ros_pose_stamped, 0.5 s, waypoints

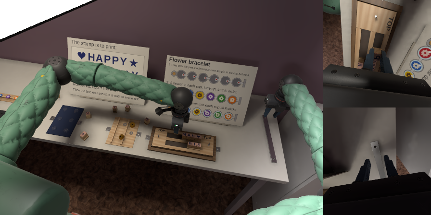R 840 -667 863, 0 0 -100, 12 -99 0, 36. L 626 -236 881, 0 1 -100, 100 7 0, 17. Camera 58 -281 1724, 62 13 -78, 24 -97 3
right_pose: {position: {x: 0.8397, y: -0.6672, z: 0.8632}, orientation: {x: -0.998, y: -0.061, z: -0.001, w: 0.002}}
right_gripper: {position: 0.0358}
left_pose: {position: {x: 0.6256, y: -0.2356, z: 0.8812}, orientation: {x: -0.684, y: -0.730, z: -0.002, w: 0.004}}
left_gripper: {position: 0.0168}

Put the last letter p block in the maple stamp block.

right_pose: {position: {x: 0.8404, y: -0.6665, z: 0.8663}, orientation: {x: -0.998, y: -0.061, z: -0.001, w: 0.001}}
left_pose: {position: {x: 0.6244, y: -0.2490, z: 0.8518}, orientation: {x: -0.684, y: -0.729, z: 0.000, w: 0.001}}
left_gripper: {position: 0.0000}
